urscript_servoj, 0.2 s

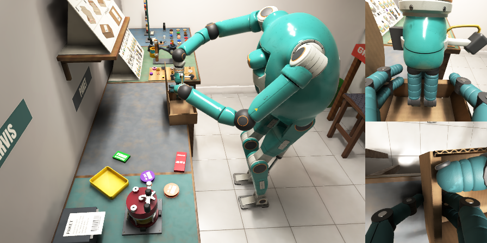R joints 74 44 -65 83 79 -74 -42, 520 -110 22, -1 20 -98, -6 98 20, 7, tips 0 -12 144, 12 12 145, -12 12 146. L joints 51 17 -27 79 81 -60 31, 515 -98 88, 7 -89 -44, -100 -7 -2, 74, tips 0 47 146, 12 -46 147, -12 -44 147. Torso joints 454. Base. Camera 550 1109 838, -3 -77 -63, -100 4 0
servoj([1.2897, 0.7644, -1.1289, 1.4477, 1.3796, -1.2861, -0.7281]) # right
rq_move(241) # right
set_thumb([0.000, -0.012, 0.144]) # right
set_index([0.012, 0.012, 0.145]) # right
set_middle([-0.012, 0.012, 0.146]) # right
servoj([0.8889, 0.2907, -0.4760, 1.3749, 1.4103, -1.0515, 0.5477]) # left
rq_move(104) # left
set_thumb([0.000, 0.047, 0.146]) # left
set_index([0.012, -0.046, 0.147]) # left
set_middle([-0.012, -0.044, 0.147]) # left
set_torso([0.454])
set_base([0.000, 0.000, 0.0000])

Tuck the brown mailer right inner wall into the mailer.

servoj([1.2912, 0.7676, -1.1298, 1.4541, 1.3785, -1.2904, -0.7233]) # right
rq_move(255) # right
set_thumb([0.000, -0.005, 0.141]) # right
set_index([0.012, 0.004, 0.142]) # right
set_middle([-0.012, 0.003, 0.143]) # right
servoj([0.9069, 0.3081, -0.4736, 1.3968, 1.4061, -1.0904, 0.6246]) # left
rq_move(101) # left
set_thumb([0.000, 0.047, 0.145]) # left
set_index([0.012, -0.045, 0.147]) # left
set_middle([-0.012, -0.049, 0.148]) # left
set_torso([0.453])
set_base([0.000, 0.000, 0.0001])
